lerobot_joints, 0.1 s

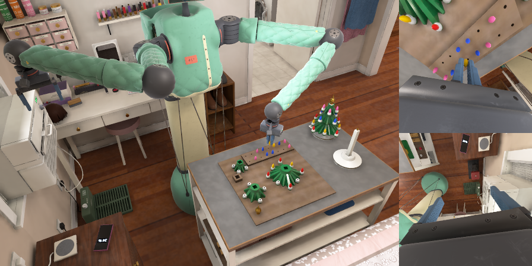R joints 103 10 68 118 69 101 48, 289 -751 1394, 0 0 -100, 0 -100 0, 110. L joints 86 51 -120 126 67 -66 21, 546 200 893, 0 0 -100, -88 -48 0, 10. Torso joints 817. Base. Camera 1425 -605 1977, -70 31 -65, 47 88 -9
{"right_j1.pos": 103.0, "right_j2.pos": 9.7, "right_j3.pos": 68.1, "right_j4.pos": 118.3, "right_j5.pos": 69.3, "right_j6.pos": 100.9, "right_j7.pos": 47.6, "right_grip.pos": 100, "left_j1.pos": 86.2, "left_j2.pos": 50.5, "left_j3.pos": -119.9, "left_j4.pos": 126.4, "left_j5.pos": 66.7, "left_j6.pos": -65.5, "left_j7.pos": 20.5, "left_grip.pos": 9, "t1.pos": 817.4, "forward.pos": 0.0, "left.pos": 0.0, "turn_left.pos": 0.0}

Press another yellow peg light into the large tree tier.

{"right_j1.pos": 103.0, "right_j2.pos": 9.6, "right_j3.pos": 68.1, "right_j4.pos": 118.2, "right_j5.pos": 69.3, "right_j6.pos": 100.9, "right_j7.pos": 47.7, "right_grip.pos": 100, "left_j1.pos": 87.5, "left_j2.pos": 46.6, "left_j3.pos": -117.6, "left_j4.pos": 121.4, "left_j5.pos": 71.6, "left_j6.pos": -65.9, "left_j7.pos": 18.0, "left_grip.pos": 0, "t1.pos": 817.1, "forward.pos": -0.1, "left.pos": 0.0, "turn_left.pos": 0.0}
